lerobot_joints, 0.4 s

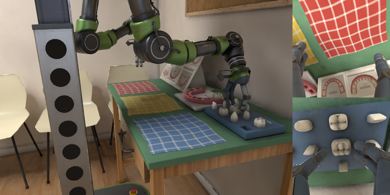R joints -12 10 84 -40 -101 -83, 514 -203 843, 0 0 -100, 2 100 0, 51, tips 0 -35 146, 12 33 146, -12 33 147. L joints 31 -24 133 -22 -75 -147, 299 399 940, 0 0 -100, 42 91 0, 126, tips 0 75 145, 12 -74 147, -12 -74 147. Torso joints 703. Base. Camera -52 -913 1147, 26 92 -30, 96 -28 -4
{"right_j1.pos": -11.5, "right_j2.pos": 9.6, "right_j3.pos": 84.3, "right_j4.pos": -39.7, "right_j5.pos": -101.1, "right_j6.pos": -82.5, "right_grip.pos": 40, "right_thumb_x.pos": 0.0, "right_thumb_y.pos": -34.8, "right_thumb_z.pos": 145.5, "right_index_x.pos": 11.5, "right_index_y.pos": 33.0, "right_index_z.pos": 146.4, "right_middle_x.pos": -11.5, "right_middle_y.pos": 33.3, "right_middle_z.pos": 146.8, "left_j1.pos": 31.1, "left_j2.pos": -23.7, "left_j3.pos": 132.9, "left_j4.pos": -21.8, "left_j5.pos": -75.4, "left_j6.pos": -147.0, "left_grip.pos": 100, "left_thumb_x.pos": 0.0, "left_thumb_y.pos": 75.2, "left_thumb_z.pos": 145.4, "left_index_x.pos": 11.5, "left_index_y.pos": -74.1, "left_index_z.pos": 146.5, "left_middle_x.pos": -11.5, "left_middle_y.pos": -74.1, "left_middle_z.pos": 146.5, "t1.pos": 702.9, "forward.pos": 0.0, "left.pos": 0.0, "turn_left.pos": 0.0}

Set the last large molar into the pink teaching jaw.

{"right_j1.pos": -11.6, "right_j2.pos": 9.7, "right_j3.pos": 81.9, "right_j4.pos": -39.5, "right_j5.pos": -99.1, "right_j6.pos": -81.5, "right_grip.pos": 40, "right_thumb_x.pos": 0.0, "right_thumb_y.pos": -35.0, "right_thumb_z.pos": 145.1, "right_index_x.pos": 11.5, "right_index_y.pos": 32.8, "right_index_z.pos": 146.4, "right_middle_x.pos": -11.5, "right_middle_y.pos": 33.6, "right_middle_z.pos": 147.0, "left_j1.pos": 31.1, "left_j2.pos": -23.7, "left_j3.pos": 132.9, "left_j4.pos": -21.8, "left_j5.pos": -75.4, "left_j6.pos": -147.0, "left_grip.pos": 100, "left_thumb_x.pos": 0.0, "left_thumb_y.pos": 75.2, "left_thumb_z.pos": 145.4, "left_index_x.pos": 11.5, "left_index_y.pos": -74.1, "left_index_z.pos": 146.5, "left_middle_x.pos": -11.5, "left_middle_y.pos": -74.1, "left_middle_z.pos": 146.5, "t1.pos": 702.9, "forward.pos": -0.1, "left.pos": 0.0, "turn_left.pos": 0.0}
